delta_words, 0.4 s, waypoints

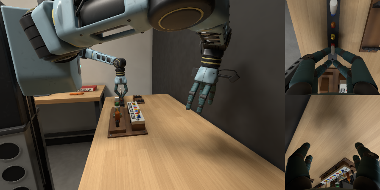R 211 158 487, -11 99 9, -64 0 -76, 110, tips 19 -63 131, 19 63 131, -19 63 131, -19 -63 131. L -151 240 949, 0 100 0, 98 0 18, 7, tips 19 13 131, 19 -11 131, -19 -9 131, -19 8 131. Base. Camera 309, 0 25 97, 100 1 0

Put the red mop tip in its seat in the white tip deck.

R up 1 tipaway 0 close 1t500501500i500500500m500500500r500499500 L up 5 tipaway 0 close 7t500492496i500513494m500512495r500488495 B500500500
